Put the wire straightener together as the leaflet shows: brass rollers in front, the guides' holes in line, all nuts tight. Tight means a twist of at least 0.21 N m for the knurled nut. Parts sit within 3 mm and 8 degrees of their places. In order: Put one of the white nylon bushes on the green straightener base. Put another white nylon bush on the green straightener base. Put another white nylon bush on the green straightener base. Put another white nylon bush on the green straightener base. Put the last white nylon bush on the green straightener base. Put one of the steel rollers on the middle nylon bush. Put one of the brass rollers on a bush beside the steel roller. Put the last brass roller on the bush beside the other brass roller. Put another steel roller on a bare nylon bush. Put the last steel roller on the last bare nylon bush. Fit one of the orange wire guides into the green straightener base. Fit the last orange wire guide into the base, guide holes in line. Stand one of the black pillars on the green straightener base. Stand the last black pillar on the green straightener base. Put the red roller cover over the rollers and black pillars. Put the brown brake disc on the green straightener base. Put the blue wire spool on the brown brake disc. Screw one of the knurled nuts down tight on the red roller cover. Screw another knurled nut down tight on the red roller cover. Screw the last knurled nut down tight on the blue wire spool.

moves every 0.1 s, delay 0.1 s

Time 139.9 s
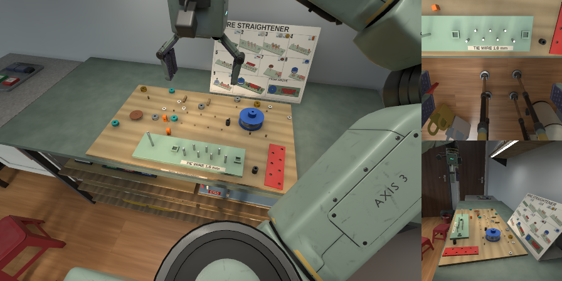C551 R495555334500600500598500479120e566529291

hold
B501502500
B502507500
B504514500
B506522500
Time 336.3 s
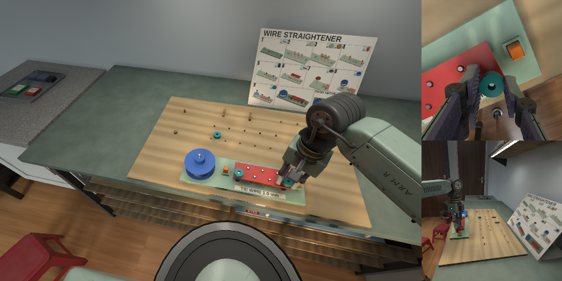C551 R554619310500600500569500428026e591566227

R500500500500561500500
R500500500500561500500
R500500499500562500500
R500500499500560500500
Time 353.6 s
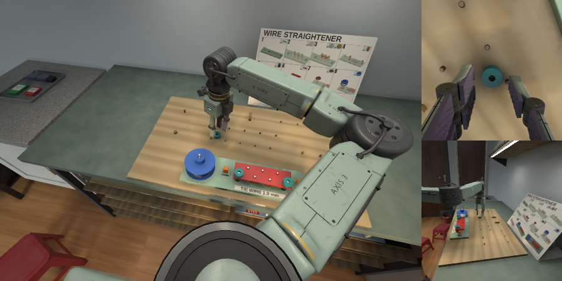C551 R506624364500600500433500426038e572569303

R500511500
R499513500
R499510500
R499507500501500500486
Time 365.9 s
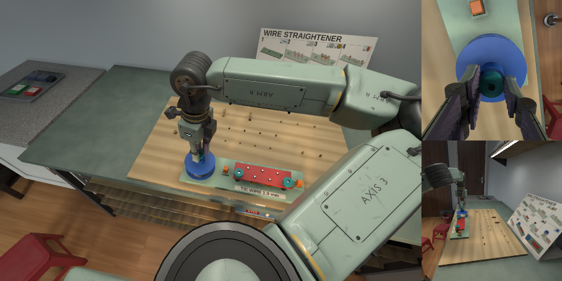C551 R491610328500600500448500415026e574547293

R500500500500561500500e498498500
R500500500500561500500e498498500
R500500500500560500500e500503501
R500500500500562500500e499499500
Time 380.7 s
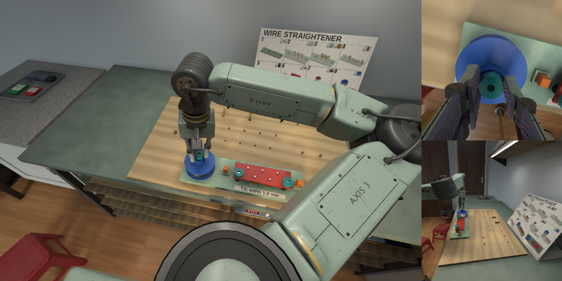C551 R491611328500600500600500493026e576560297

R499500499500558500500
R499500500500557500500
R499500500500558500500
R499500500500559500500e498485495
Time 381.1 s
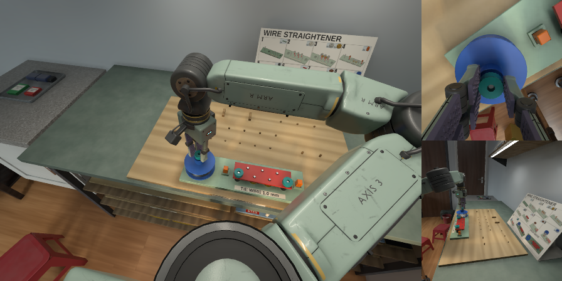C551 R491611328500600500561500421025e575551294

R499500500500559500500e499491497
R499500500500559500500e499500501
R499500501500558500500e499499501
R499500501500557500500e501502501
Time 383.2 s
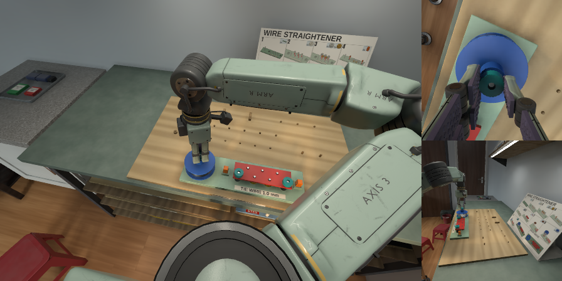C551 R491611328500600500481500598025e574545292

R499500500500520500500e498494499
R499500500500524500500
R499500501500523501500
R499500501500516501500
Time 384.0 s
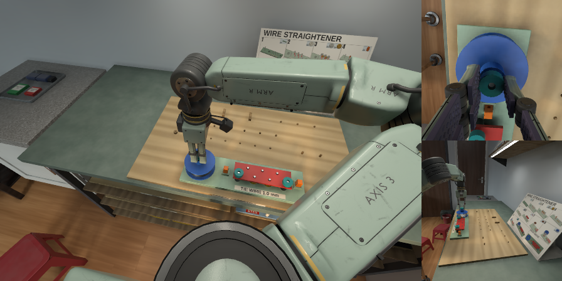C551 R491611328500600500515500599026e573542291

hold
hold
hold
hold
R500490500
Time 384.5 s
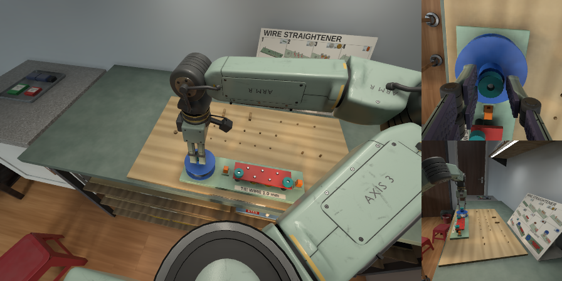C551 R491611328500600500516500599033e573541291

R501479500500500500524
R506468501
R514463502500500500540
R526463503500500500540e512498476
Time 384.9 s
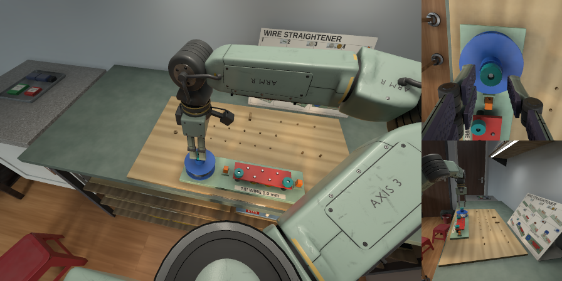C551 R492603328500600500516500599039e573538289

R537467505500500500540e516504472
R544473506500500500540e517507471
R548478506499500500540
R550483507499500500540
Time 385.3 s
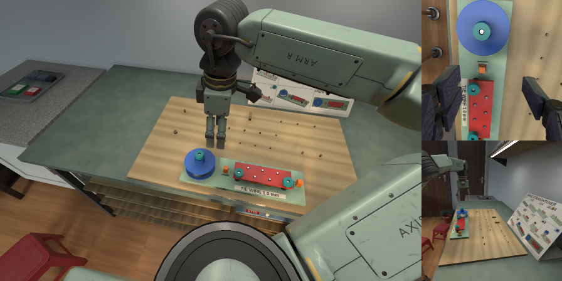C551 R506589330500600501516499599072e579539277

R550488507500500499539
R546494506
R539499505e509512484
R526505504
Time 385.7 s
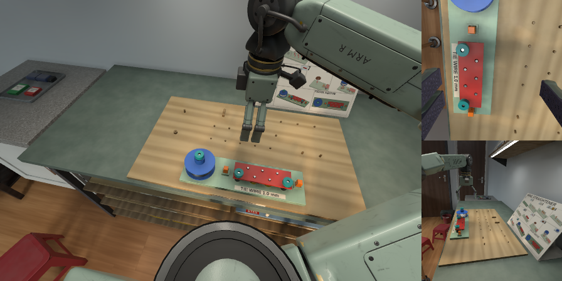C551 R527583332500600500516500599108e585543266

R515508503
R507507501
hold
hold
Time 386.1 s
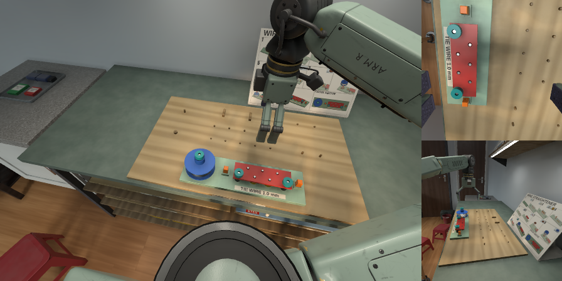C551 R534585334500600500516500599120e587547263

hold
hold
hold
hold
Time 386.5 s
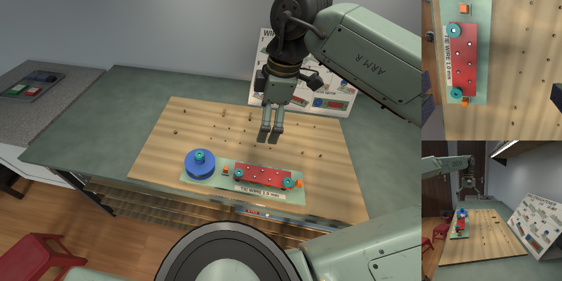C551 R534586334500600500516500599120e587547263

hold
hold
hold
hold
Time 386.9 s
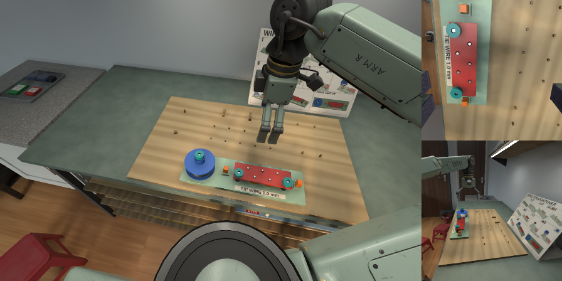C551 R534586334500600500516500599120e587547263

done
